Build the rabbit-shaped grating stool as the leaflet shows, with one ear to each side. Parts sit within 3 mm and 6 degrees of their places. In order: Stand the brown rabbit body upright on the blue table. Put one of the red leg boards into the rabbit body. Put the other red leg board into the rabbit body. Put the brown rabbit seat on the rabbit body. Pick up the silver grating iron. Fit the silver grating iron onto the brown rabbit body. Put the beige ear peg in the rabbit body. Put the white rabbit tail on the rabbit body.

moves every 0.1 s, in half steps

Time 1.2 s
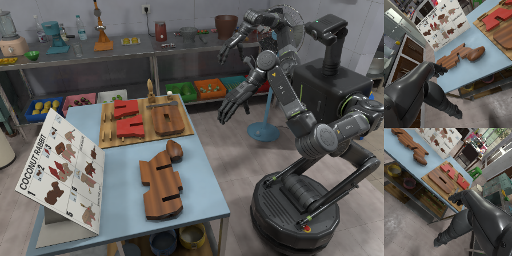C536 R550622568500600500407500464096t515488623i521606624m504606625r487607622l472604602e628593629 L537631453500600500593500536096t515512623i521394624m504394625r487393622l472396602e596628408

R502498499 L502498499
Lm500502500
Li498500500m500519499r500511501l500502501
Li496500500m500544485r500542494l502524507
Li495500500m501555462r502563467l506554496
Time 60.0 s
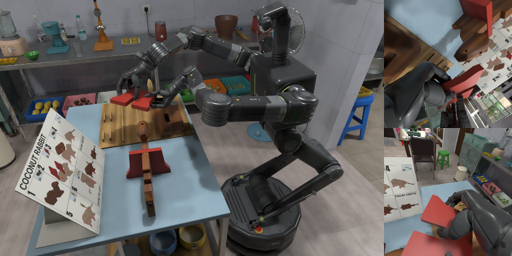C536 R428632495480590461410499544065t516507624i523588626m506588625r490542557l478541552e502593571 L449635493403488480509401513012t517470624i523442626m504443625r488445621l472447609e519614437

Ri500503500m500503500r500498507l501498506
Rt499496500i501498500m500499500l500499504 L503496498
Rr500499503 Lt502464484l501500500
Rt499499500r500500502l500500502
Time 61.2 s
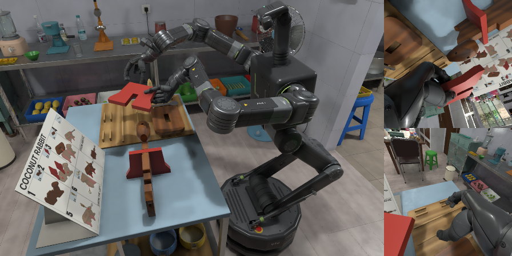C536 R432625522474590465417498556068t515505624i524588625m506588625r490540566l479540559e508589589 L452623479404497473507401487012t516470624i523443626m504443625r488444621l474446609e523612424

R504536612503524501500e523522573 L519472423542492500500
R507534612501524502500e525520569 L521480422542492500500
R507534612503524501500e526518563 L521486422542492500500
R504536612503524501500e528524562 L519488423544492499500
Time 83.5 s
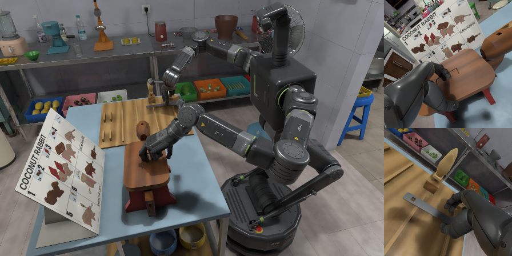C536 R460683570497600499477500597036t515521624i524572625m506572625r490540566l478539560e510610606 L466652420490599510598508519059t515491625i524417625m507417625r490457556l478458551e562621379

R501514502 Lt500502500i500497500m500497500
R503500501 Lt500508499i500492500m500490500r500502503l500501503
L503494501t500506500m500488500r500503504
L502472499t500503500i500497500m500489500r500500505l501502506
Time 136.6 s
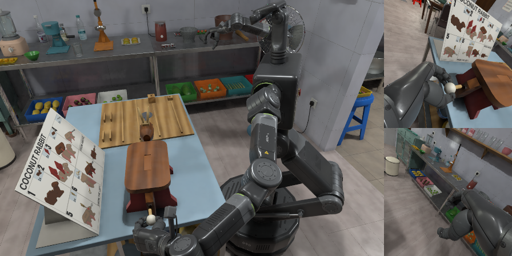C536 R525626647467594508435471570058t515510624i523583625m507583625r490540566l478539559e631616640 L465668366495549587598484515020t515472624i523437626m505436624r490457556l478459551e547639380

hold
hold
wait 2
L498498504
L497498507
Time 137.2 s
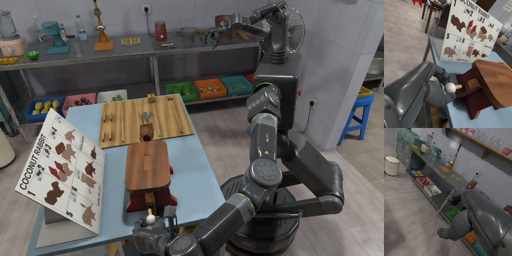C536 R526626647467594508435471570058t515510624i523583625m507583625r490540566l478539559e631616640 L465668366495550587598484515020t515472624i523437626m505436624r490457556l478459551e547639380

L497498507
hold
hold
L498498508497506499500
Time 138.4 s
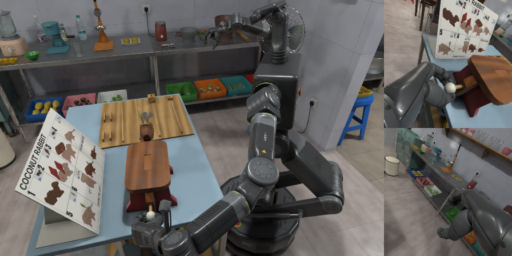C536 R526626647467594508435471570058t515510624i523583625m507583625r490540566l478539559e631616640 L464670371502553585598484507020t515472624i523437626m505436624r490457556l478459551e545638381

L497502507
L497500511
L498498515
hold
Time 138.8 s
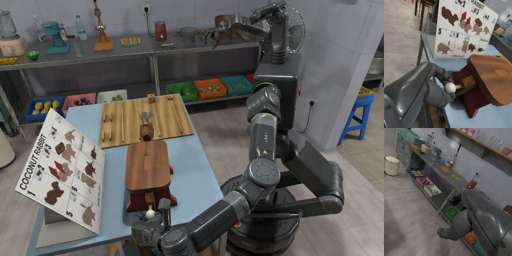C536 R526626647467594508435471570058t515510624i523583625m507583625r490540566l478539559e631616640 L464670372502553585598484507020t515472624i523437626m505436624r490457556l478459551e546639381

hold
hold
L499498510
L498498520
L497498525500502500500
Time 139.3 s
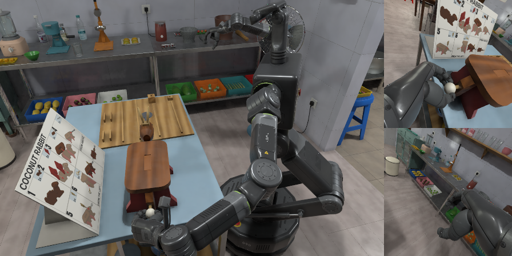C536 R526626647467594508435471570058t515510624i523583625m507583625r490540566l478539559e631616640 L463670374502553585598484507020t515472624i523437626m505436624r490457556l478459551e548639380

L496498524
Li497518492m501514494
L500498507
hold
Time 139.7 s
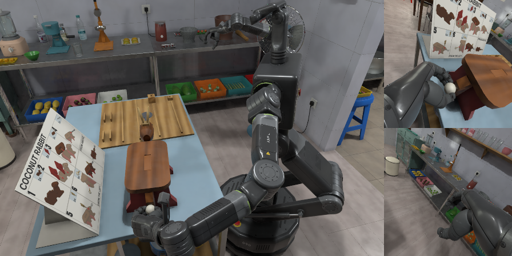C536 R526626647467594508435471570058t515510624i523583625m507583625r490540566l478539559e631616640 L463670377503553585598484506020t515472624i523437625m506436624r490457556l478459551e549640380

hold
Lt501475491i498514495m500511496
Lt500491498i499505499m500504499
Lt500501500i500499500m500499500
Lt500501500m500499500
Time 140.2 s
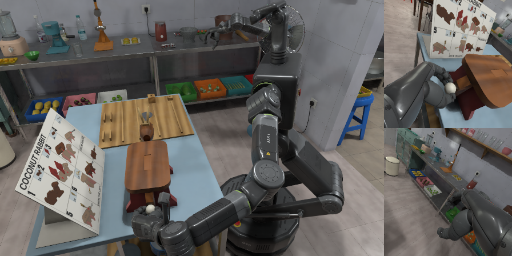C536 R525626647467594508435471570058t515510624i523583625m507583625r490540566l478539559e631616640 L463670377503553585598484507023t514474624i524436625m506435625r490457556l478459551e549640380

Lt500501500i500498500m500499500
Lt500502500i500498500m500498500
Lt500505500i500494500m500495500r500501501l500501501
Lt501510500i500489500m500487500r500500503l501503503
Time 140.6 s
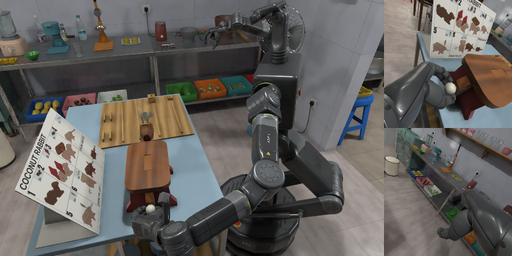C536 R526626647467594508435471570058t515510624i523583625m507583625r490540566l478539559e631616640 L463670377503553585598484507029t514476624i524432625m506432625r490457556l478459551e549640380

Lt501508500m500489500r500501504l500502505
L499498503m500494500r500503505
Lt500501500r500502506l500500502
Lm500501500l500499503
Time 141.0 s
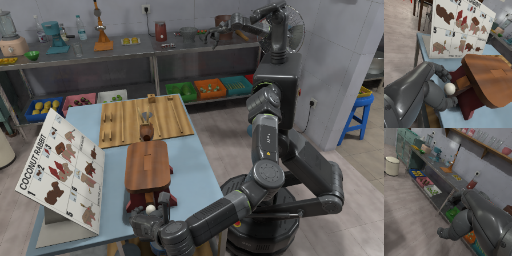C536 R526626647467594508435471570058t515510624i523583625m507583625r490540566l478539559e631616640 L463670377503553585599484506046t515484624i524423625m506422625r490460562l478461556e549640380

L499496498r500499503
L499484479r500500502l500499503
L501468460
L516452446l501500501
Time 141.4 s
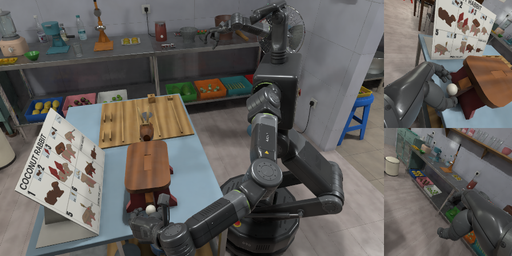C536 R526626647467594508435471570058t515510624i523583625m507583625r490540566l478539559e631616640 L463668373503553585598484507046t515484624i524423625m506423625r490460566l478460559e546638380

L536442448l501501501
L563440465
L580438482
L584444492
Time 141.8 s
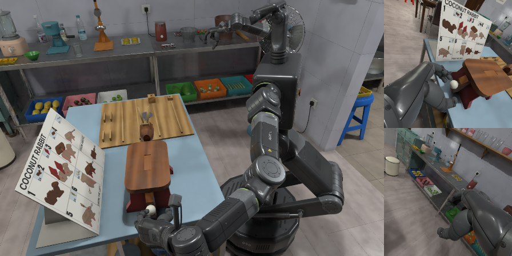C536 R525626647467594508435471570058t515510624i523583625m507583625r490540566l478539559e631616640 L471658366503553585598484507046t515484624i524423625m506423625r490460566l479461560e550636379

L570452495
L539472500
hold
L499498503
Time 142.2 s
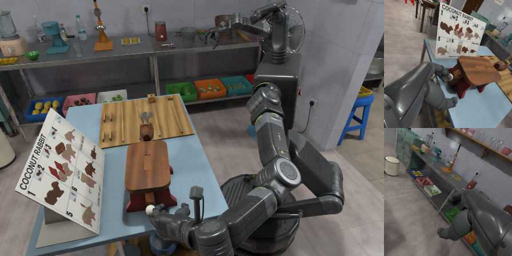C536 R526626647467594508435471570058t515510624i523583625m507583625r490540566l478539559e631616640 L483651364503553585598484507046t515484624i524423625m506423625r490460566l479461560e558636378

hold
hold
hold
hold
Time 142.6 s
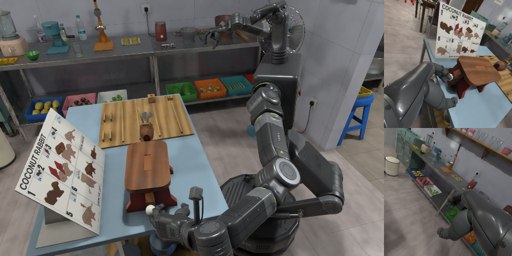C536 R526626647467594508435471570058t515510624i523583625m507583625r490540566l478539559e631616640 L483651364503553585598484507046t515484624i524423625m506423625r490460566l479461560e558636378

hold
hold
hold
hold
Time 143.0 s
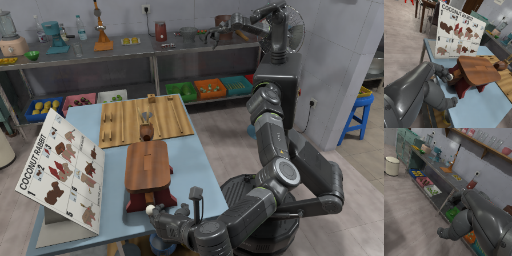C536 R526626647467594508435471570058t515510624i523583625m507583625r490540566l478539559e631616640 L482651364503553585599484507046t515484624i524423625m506423625r490460566l479461560e558636378

done
